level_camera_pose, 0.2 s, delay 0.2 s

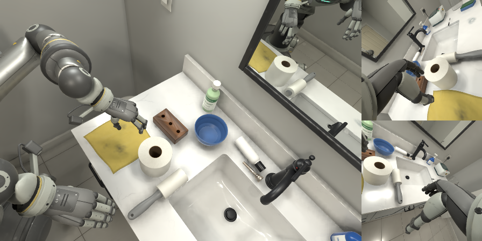R -146 510 83, 0 100 0, 99 0 -11, 81, tips 13 -10 103, 18 89 104, 3 90 105, -11 90 102, -24 88 86. L -92 573 311, 10 99 -1, -99 11 10, 55, tips 13 -6 105, 20 -73 106, 5 -74 105, -8 -34 56, -18 -32 50. Camera 743, 9 85 52, 99 -11 0
R463628271500600500599500489081t500500500i500500500m500500500r500500500l500500500 L477643328510599499401511510055t500500500i500500500m500500500r500500500l500500500

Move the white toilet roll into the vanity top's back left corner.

L487652319513599498401513510056
